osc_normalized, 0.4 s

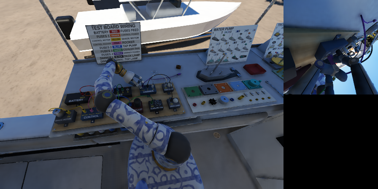R 496 76 58, -36 -72 -60, -1 -64 77, 24, tips 0 28 101, 3 14 141, -17 2 146. Base. Head -8 55. Camera 10 141 649, 57 -8 -82, -14 -99 0

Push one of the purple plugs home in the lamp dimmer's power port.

[0.022, -0.003, -0.001, 0.000, 0.000, 0.000, 0.87, 0.000, 0.000, 0.000, 0.000, 0.000, 0.000, 0.000, 0.000, 0.000, 0.000, 0.000, 0.000, 0.000, 0.000]
